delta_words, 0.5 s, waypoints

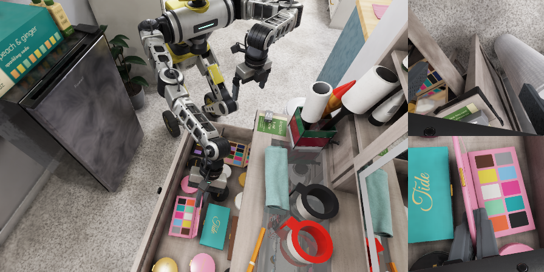R -22 715 224, -26 84 -48, -97 -22 15, 4. L 157 571 588, 0 100 0, 86 0 50, 110. Camera 1397, -1 83 56, 100 1 0

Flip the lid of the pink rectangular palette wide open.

R away 5 cw 1 tipleft 2 open 20 L right 0
